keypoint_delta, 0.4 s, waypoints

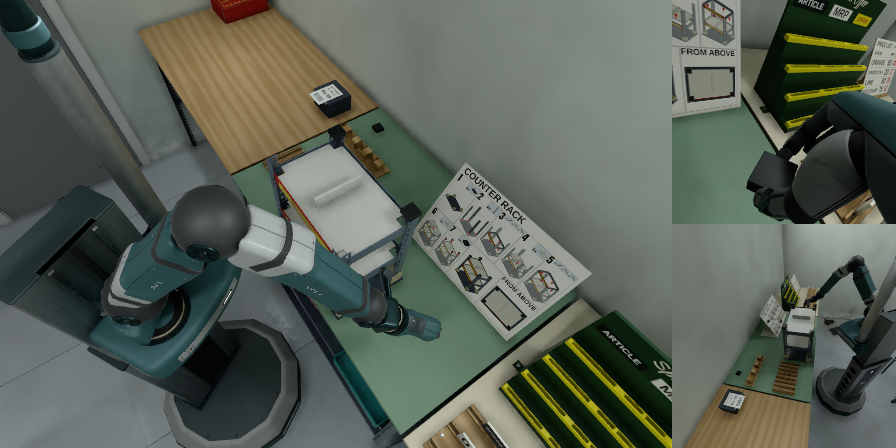R 199 891 287, 14 96 25, 92 -4 -38, 18, tips 15 24 124, 15 69 125, 7 45 63. Base. Camera 1908, 0 84 54, 100 0 0

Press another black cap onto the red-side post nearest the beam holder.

R461400572505501488479502507t501517496i502483496m500500500 B500500500
